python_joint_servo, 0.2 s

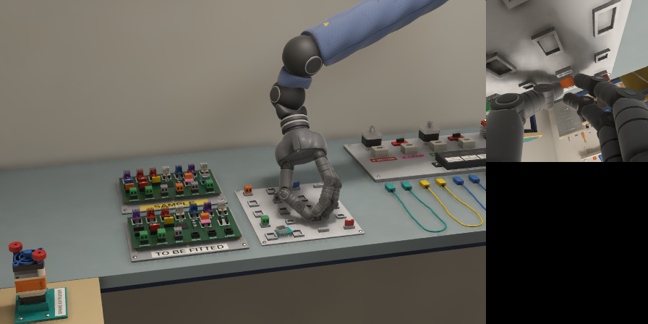R joints 113 37 -127 101 -49 54 -40, 668 -126 29, -50 46 -73, -85 -42 32, 5, tips 0 -16 176, 15 18 178, -15 5 176. Torso joints 525. Base. Camera 6 1234 774, 48 -78 -39, -85 -52 -1
arm.servo_j([1.966, 0.649, -2.215, 1.755, -0.862, 0.950, -0.702])
arm.gripper.move(0.005)
arm.move_thumb(0.000, -0.016, 0.176)
arm.move_index(0.015, 0.018, 0.178)
arm.move_middle(-0.015, 0.005, 0.176)
torso.move(0.525)
base.move(0.000, 0.000, 0.000)

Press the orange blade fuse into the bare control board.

arm.servo_j([1.968, 0.647, -2.219, 1.748, -0.865, 0.955, -0.709])
arm.gripper.move(0.000)
arm.move_thumb(0.000, -0.011, 0.174)
arm.move_index(0.015, 0.010, 0.175)
